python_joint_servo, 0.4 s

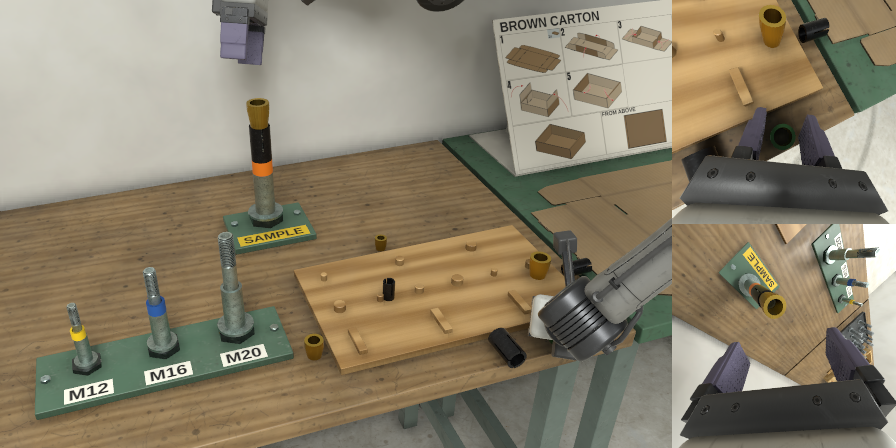R joints 31 10 -41 91 49 -94 31, 481 -1 301, -8 41 -91, -25 87 41, 94. L joints -51 -1 3 84 70 -54 42, -64 116 27, 12 -73 -67, -99 -16 0, 43. Torso joints 653. Base. Camera -68 915 672, 33 -77 -55, -92 -39 -1
right.servo_j([0.538, 0.168, -0.712, 1.590, 0.847, -1.644, 0.545])
right.gripper.move(0.094)
left.servo_j([-0.897, -0.020, 0.050, 1.467, 1.218, -0.936, 0.730])
left.gripper.move(0.043)
torso.move(0.653)
base.move(0.000, 0.000, 0.000)

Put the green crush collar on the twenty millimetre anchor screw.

left.servo_j([-0.898, -0.020, 0.050, 1.466, 1.218, -0.936, 0.729])
left.gripper.move(0.024)
